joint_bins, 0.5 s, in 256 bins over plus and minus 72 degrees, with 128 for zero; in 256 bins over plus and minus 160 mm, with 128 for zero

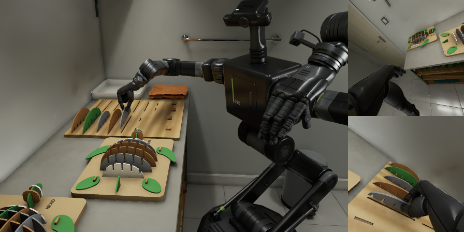R joints 84 70 -66 122 48 -95 81, 495 -361 894, 7 -5 -100, 81 -57 9, 0, tips 15 39 125, 16 54 126, 6 43 69, -10 41 61, -21 40 56. L joints 25 95 31 103 97 -98 16, 377 471 1110, 0 0 -100, -100 0 0, 96, tips 15 12 123, 21 -106 124, 4 -106 125, -13 -107 122, -28 -104 102. Torso joints 181. Base. Camera 818 863 1362, -39 -84 -38, -90 43 -1

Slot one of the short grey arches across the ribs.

143 94 123 113 128 108 137 0 128 128 128 128 128 128 128 128 128 128 128 128 128 128 128 128 128 128 128 128 128 128 255 128 128 128 128 128 128 128 128 128 128 128 128 128 128 128 128 128 128 128
